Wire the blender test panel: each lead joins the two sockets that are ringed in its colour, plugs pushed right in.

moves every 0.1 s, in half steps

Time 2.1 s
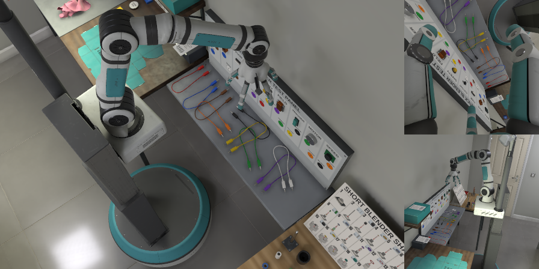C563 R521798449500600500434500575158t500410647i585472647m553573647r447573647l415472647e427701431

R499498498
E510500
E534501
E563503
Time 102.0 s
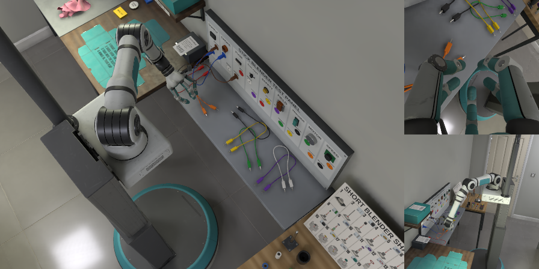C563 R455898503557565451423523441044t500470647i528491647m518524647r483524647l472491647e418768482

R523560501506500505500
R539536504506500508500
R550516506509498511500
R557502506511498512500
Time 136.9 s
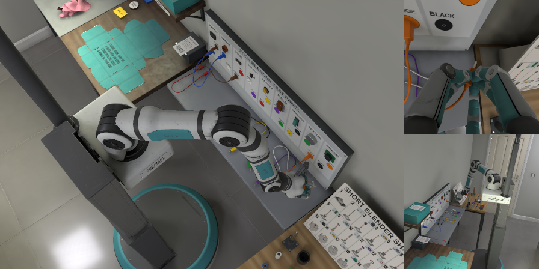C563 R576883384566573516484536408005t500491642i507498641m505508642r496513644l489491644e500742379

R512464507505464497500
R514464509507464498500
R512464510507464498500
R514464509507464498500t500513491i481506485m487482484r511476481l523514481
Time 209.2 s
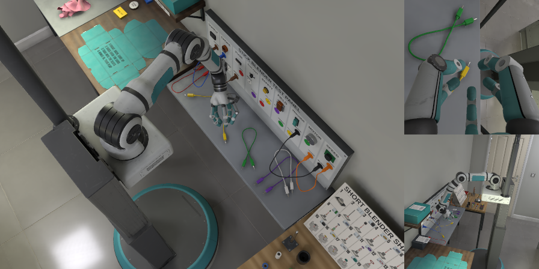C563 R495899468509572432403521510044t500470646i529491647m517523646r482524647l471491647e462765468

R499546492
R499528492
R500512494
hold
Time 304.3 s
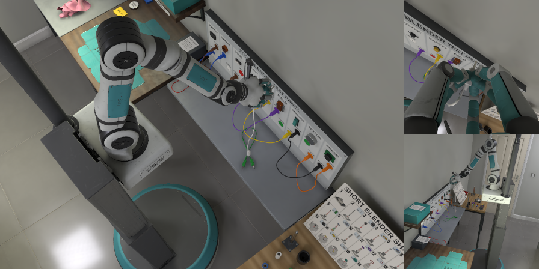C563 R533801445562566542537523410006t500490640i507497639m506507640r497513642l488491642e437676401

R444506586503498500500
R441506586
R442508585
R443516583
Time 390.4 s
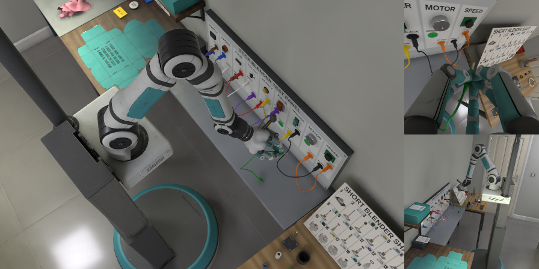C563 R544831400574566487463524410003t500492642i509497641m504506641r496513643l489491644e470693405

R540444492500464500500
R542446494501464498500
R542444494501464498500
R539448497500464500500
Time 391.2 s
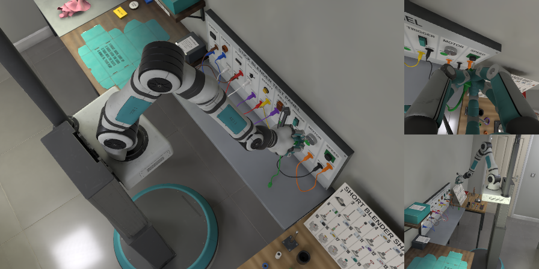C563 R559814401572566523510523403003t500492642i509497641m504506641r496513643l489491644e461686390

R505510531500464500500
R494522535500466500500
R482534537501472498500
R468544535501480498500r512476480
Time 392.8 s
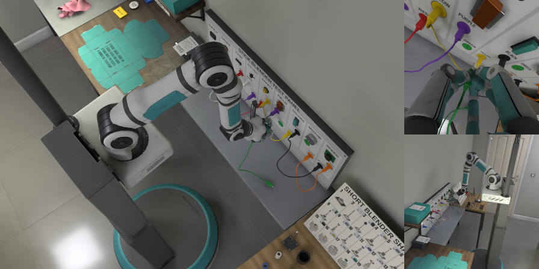C563 R538865442558573537533521408003t500492642i509497641m504506641r496513643l489491644e488717413

R515582538
R515582528
R519570524
R520554520
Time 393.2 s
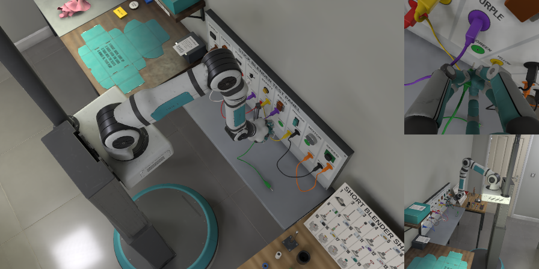C563 R542882449557574536532521408003t500492642i509497641m504506641r496513643l489491644e494733421

R517536514
R511518509i478507483r513475479
R505506504
hold
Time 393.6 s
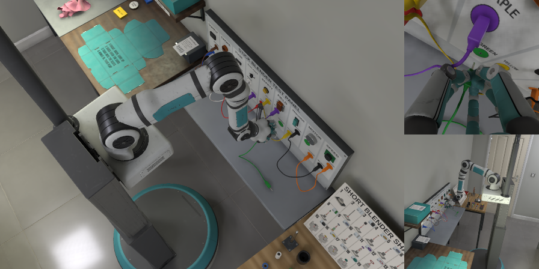C563 R545886451557574536532521408003t500492642i509497641m504506641r496513643l489491644e495739423

hold
hold
Rr513475480
Rl526516479
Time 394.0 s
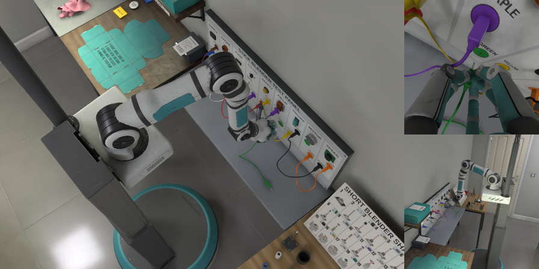C563 R545886451557574536532521408003t500492642i509497642m504506641r496513644l489491644e495739423

hold
R500498500503500497500i479507483m487481483r512476480
R502498501507502488500m487482483l525515479
R503498503511504483500t500513491i480507484m487482484r512476481
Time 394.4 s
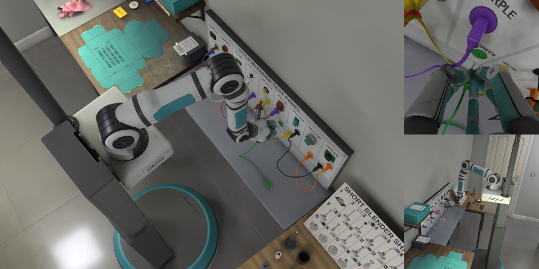C563 R545886451561569538533522408003t500492642i509497642m504506641r496513644l489491644e496741423

R503498503513504482500r512477481l524515480
R505498504510502485500i480506485m488483485
R507498504505502491500t500512492r511477482l524515481
R509498505i481506486r511478483l523515482
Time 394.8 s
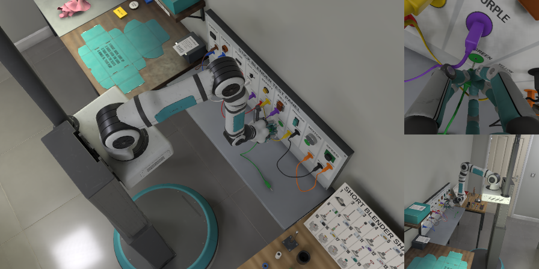C563 R547886452568561541533524409003t500492642i509497642m504506642r496513644l489491644e497746423

R510498506i482506486m489484486
R509496505t500511493i482506487r510479484l522514483
R507496504i483506488m489485488r510479485
R507498504t500510493i484505488m490486488r509480485l521514484
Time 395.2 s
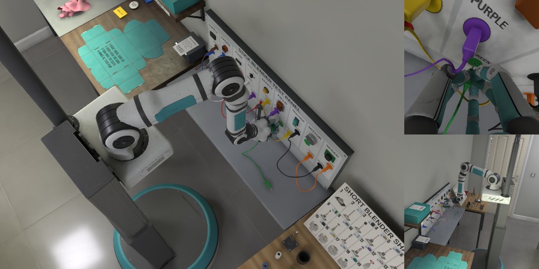C563 R549886453568561541533524409004t500492642i509497642m504506642r496513644l489491645e496746424

Rt500510494i484505489m490486489r509481486l520513485
Rt500509495i486505491m491488490r508482488l518513487
Rt500508495i487504491m492488490l518512487
Rt500507496i488504493m493489492r507484490l516512489
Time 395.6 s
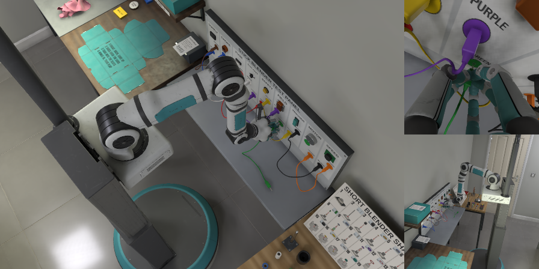C563 R549886454568561541533524409004t500492643i509497642m504506642r496513645l488491645e496746424

Rt500506497i490503494m494491494r506485491l515511491
Rt500504497i491503495m495493495r505487492l513510492
Rt500508494i486504491m492489491r508482488l518512487
R506498502t500518487i475508479m485479479r515472476l530517474
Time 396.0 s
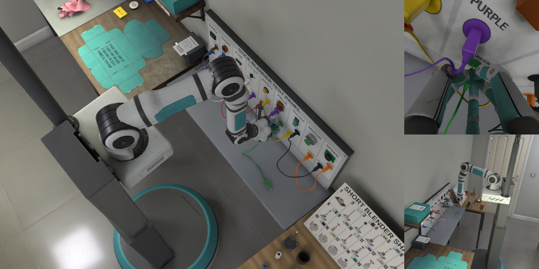C563 R549886454568561541533524409005t500491643i509497643m504506642r495514645l488491645e496746424

R510498506t500523482i468510471m481473470r519467467l535519465
R514496509t500524480i467511468m480472467r520465463l537520462
R517498511
R519500511t500523481i468510469m480472468r519466465l536520463
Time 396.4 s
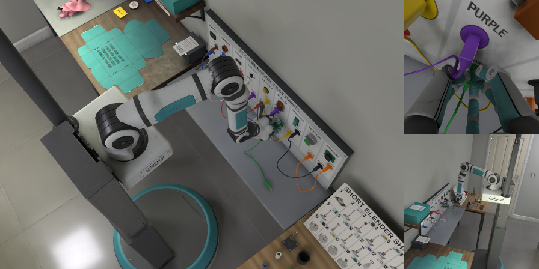C563 R551886455568561541533524409003t500493642i508498642m504507642r496513644l489491645e496746425

R518498510
R521498512
R522498514
Rl536520464
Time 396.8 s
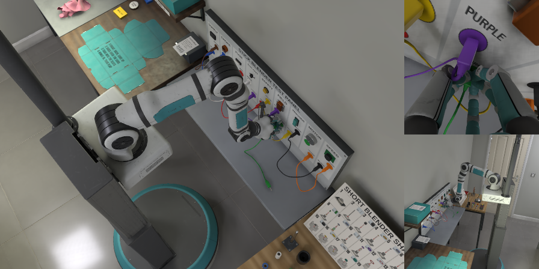C563 R552885456567561541533524409003t500493642i508498642m504507642r496513644l489491645e496746425

R516500509i469510470r519467465
R507500504
R501500498
hold
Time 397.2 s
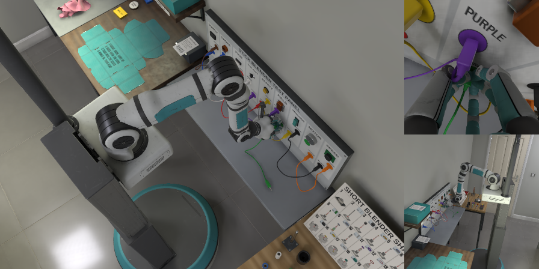C563 R552885456568561541533524409003t500493642i508498642m504507642r496513644l489491645e496747425

R501500498m481472469l535520464
Rt500522482r519467466
hold
R498498499500500500500
hold
Rl533520465
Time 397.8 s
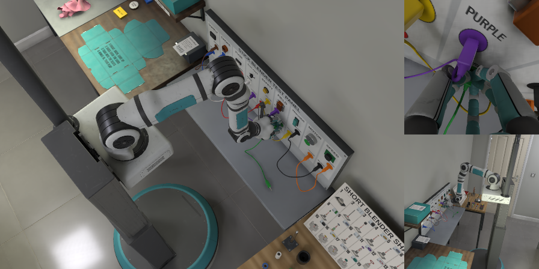C563 R552885456568560541534524409003t500493642i508498642m504507642r496513644l491490644e496747425

hold
Ri469510470m481473469l534518465
R500498497t500514488i477507480m486480479r514475476l526514476
R500498497500502503500t500495499i498500496m500498496r501493493l504506493
Rt500480504i517494504m511515504r489509502l485499502
Rt500477505i519494505m513518505r487512503l480498503
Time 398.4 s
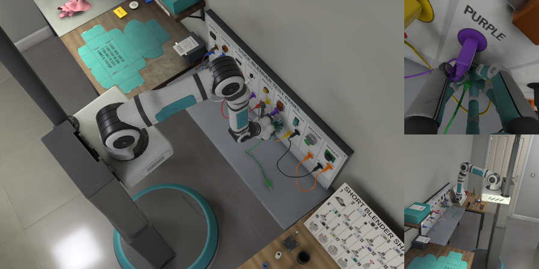C563 R552886456568561541533525409010t500487642i512496642m506508641r494515644l488489643e496747424

Rt500477505r488511503l480499503
Rt500485502i511497503r492506502l487501502
Ri510497503r497502501l496502501
Ri511497502r499500500l501502500
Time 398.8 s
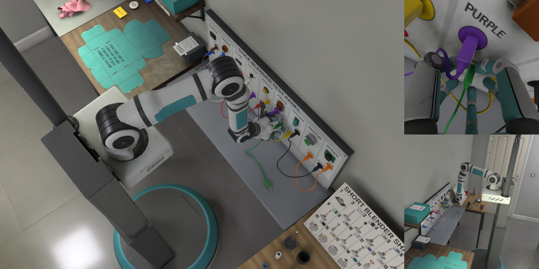C563 R551886455568561541533525409048t500463647i522493645m517524647r482524647l469490647e496746424

R500496500t500500501i512496502
R498494499t500502500i513496503
R492488494t500504500i512496503
R485480487t500504499i511496503
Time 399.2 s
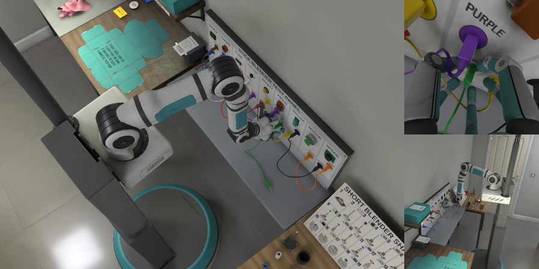C563 R550885455568561541533525409047t500465647i528491646m518524647r482524647l471491647e496745424

R471470478t500504499i509497502
R458458470t500504499i502499501
R453438466499500502500t500504499i495501499
R453424466499500504500t500504500i493502499
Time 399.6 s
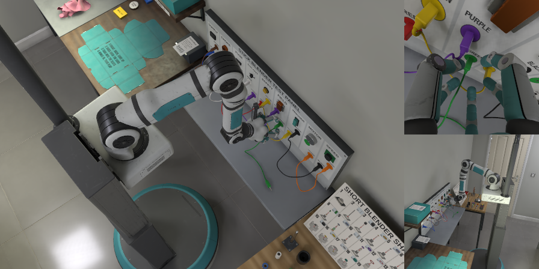C563 R544878450568562540533524409045t500469647i536489648m518524647r482524647l471491647e495736421

R462424471498504506500t500501500
R472432477498508506500
R484448481497516503500
R490466481497524503500
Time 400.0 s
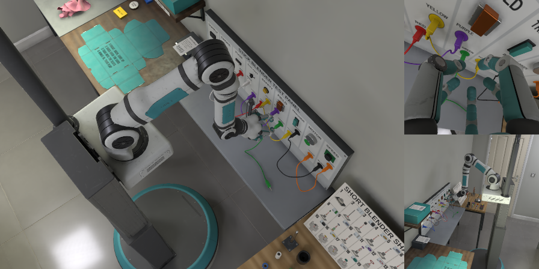C563 R537862444568565535525524406044t500470646i529490647m518524647r482524647l471491647e488720419

R493482481499530502500
R495494481500534500500
R495498478500536500500
R495498478500538500500
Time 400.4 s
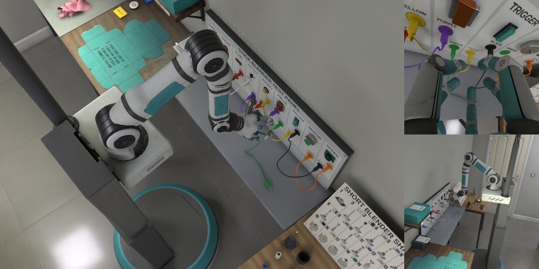C563 R536860439573566517502524403044t500470646i529490647m518524647r482524647l471491646e484717425

R495498478500538500500
R497500479500538500500
R498500477500536500500
R498498477498536499500
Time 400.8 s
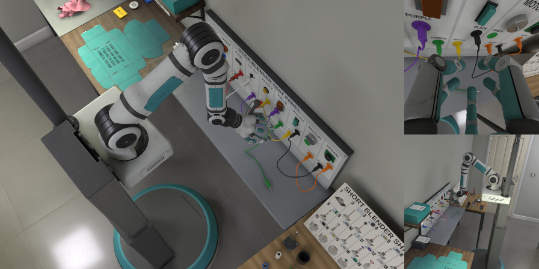C563 R536860434575566497475524406044t500470646i529490647m518524647r482524647l471491646e481717431

R497498476498538499500
R495498478500538500500
R497498476500536500500
R496498473500536500500
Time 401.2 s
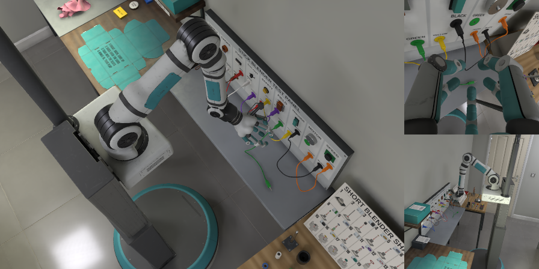C563 R535860429572566477451524416044t500470646i529490647m518524647r482524647l471491646e479718436

R496500468499538502500
R496498468500538500500
R494498466500536500500
R494498464500536500500
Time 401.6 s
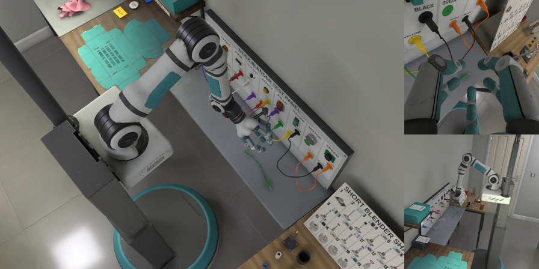C563 R534860422562566458430524433044t500470646i529490647m518524647r482524647l471491646e479719437

R495500462500538500500
R495502462499536502500
R492510462499536502500
R491520461498536499500
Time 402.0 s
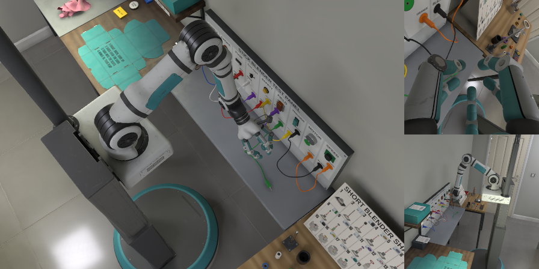C563 R533860415550566444416523451044t500470646i529490647m518524647r482524647l471491646e481721436

R488532458498538499500
R486546457500536500500
R485556456500534500500
R485562459500532500500
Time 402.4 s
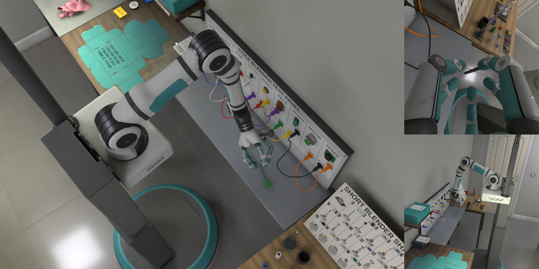C563 R530869406533566432406523476044t500470646i529490647m518524647r482524647l471491646e487731434

R486572467500528500500
R489582475500520500500
R493590486500510500500
R498596493501504498500
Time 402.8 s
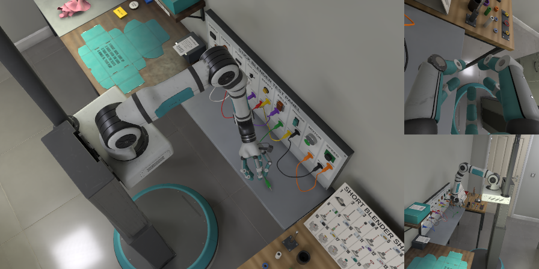C563 R527888399520565427403523494044t500470646i529490647m518524647r482524647l471491646e492748433

R504590498503502500500
R512578502504500501500
R525556508507498501500
R537534512509498502500
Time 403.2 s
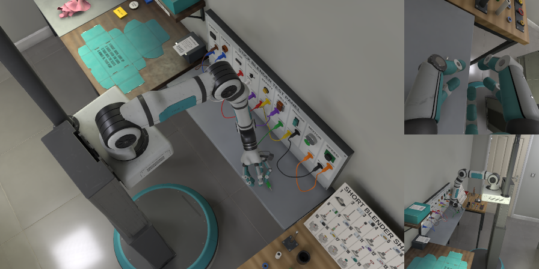C563 R530905400519567428403523495044t500470646i529490647m518524647r482524647l471491646e494765433

R546512517512500502500
R547500516512500502500
R539496512509500502500
R528496510
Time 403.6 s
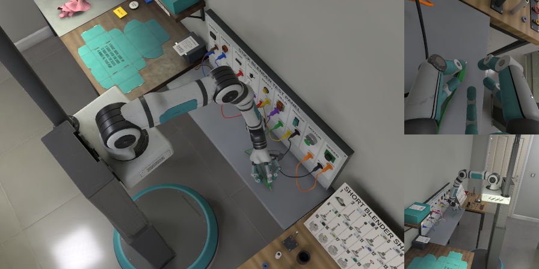C563 R539907403518572433402521497044t500470646i529490647m518524647r482524647l471491646e495767430

R515496504503500500500
hold
hold
R498498499
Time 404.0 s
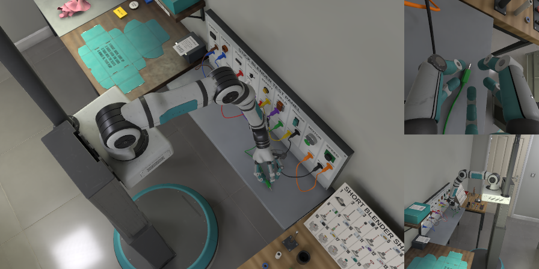C563 R541907404518573434402521497044t500470646i529490647m518524647r482524647l471491646e495767430

hold
hold
hold
R497500500
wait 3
R498504496500494500500
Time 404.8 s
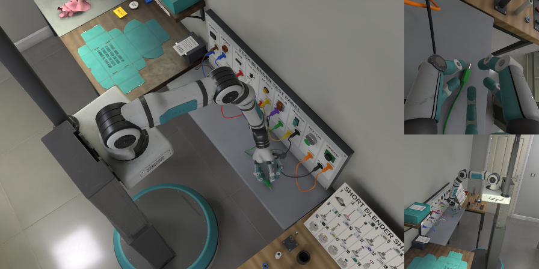C563 R541907404518573434402521497044t500470646i529490647m518524647r482524647l471491646e495767430

R496512492500486500500
R495520488502482501500
R493524486502482501500
R495524488501486498500
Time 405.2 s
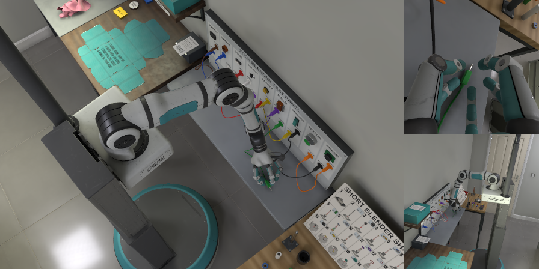C563 R541911402525573437403520486044t500470646i529490647m518524647r482524647l471491646e496768429

R498522490501492498500
R500516494500496500500
R500512497
hold
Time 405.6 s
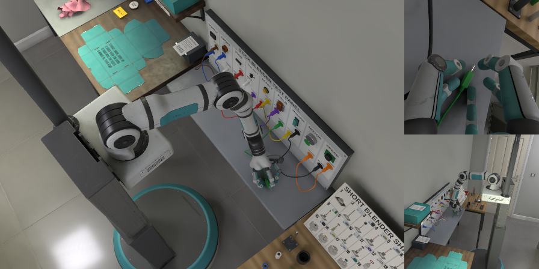C563 R541915401527573438404521482044t500470646i529490647m518524647r482524647l471491646e496772428

hold
hold
R498504499t500503500i496501500m498497500r501497500l502501501
R498506499t500507500i493503500m496494500r503495501l505502501
R498506499t500510500i490503500m494491500r504492501l507503501
